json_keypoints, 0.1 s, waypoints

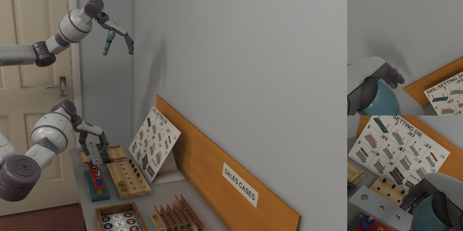R 582 -154 171, 4 0 -100, 99 -10 4, 38, tips 21 29 153, 34 88 155, 9 88 154. L 800 131 588, 0 0 -100, -100 0 0, 119, tips 22 14 152, 30 -130 154, 6 -130 154. Base. Camera 236 -1608 888, 44 83 -34, 89 -45 5
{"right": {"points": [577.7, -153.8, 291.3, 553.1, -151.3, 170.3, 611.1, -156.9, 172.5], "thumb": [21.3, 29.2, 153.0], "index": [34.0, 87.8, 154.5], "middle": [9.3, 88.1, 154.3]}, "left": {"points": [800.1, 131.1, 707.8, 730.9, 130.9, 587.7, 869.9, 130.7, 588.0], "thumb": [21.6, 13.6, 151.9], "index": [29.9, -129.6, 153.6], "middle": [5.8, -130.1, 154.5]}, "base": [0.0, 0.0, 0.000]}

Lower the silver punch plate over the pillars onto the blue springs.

{"right": {"points": [572.6, -187.8, 279.1, 555.2, -186.3, 158.4, 598.7, -190.0, 159.9], "thumb": [23.3, 50.8, 147.8], "index": [32.7, 76.7, 152.2], "middle": [8.2, 77.7, 150.6]}, "left": {"points": [800.0, 130.7, 707.5, 730.5, 130.6, 587.5, 869.5, 130.8, 587.5]}}
